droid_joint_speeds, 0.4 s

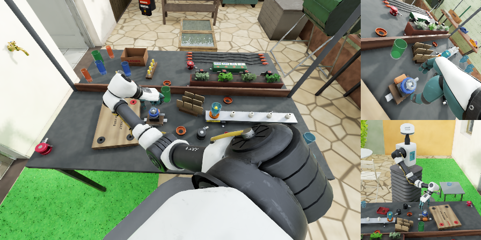R joints 35 -5 66 -43 -105 97, 524 -301 947, 5 -2 -100, -23 -97 1, 67, tips 15 6 124, 24 88 126, 6 87 126, -10 40 66, -22 39 59. Torso joints 437. Base. Head -43 54. Camera 47 -53 1530, 43 -40 -81, -68 -73 0

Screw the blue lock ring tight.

[-0.43, -0.10, 0.85, -0.20, 0.34, -0.51, 0.30, 0.000, 0.000, 0.000, 0.000, 0.000, 0.000, 0.000, 0.000, 0.000, 0.000, 0.000, 0.000, 0.000, 0.000, 0.000, 0.000, 0.000, 0.000, 0.000, 0.00, 0.00]
